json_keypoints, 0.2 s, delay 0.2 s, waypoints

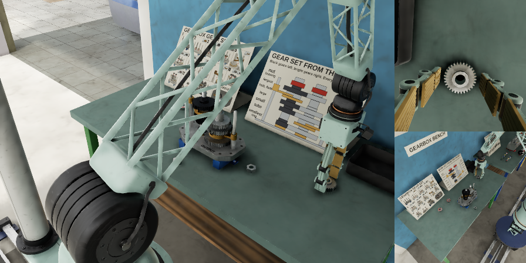R 773 -95 33, -1 0 -100, -100 -1 1, 81. Camera -160 -394 798, 61 57 -55, 69 -73 0
{"arm": {"points": [774.0, -94.6, 153.0, 823.9, -94.2, 32.7, 722.5, -94.8, 33.4]}}

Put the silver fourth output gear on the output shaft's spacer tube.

{"arm": {"points": [773.3, -94.9, 147.0, 823.9, -94.2, 27.0, 722.5, -94.8, 27.1]}}
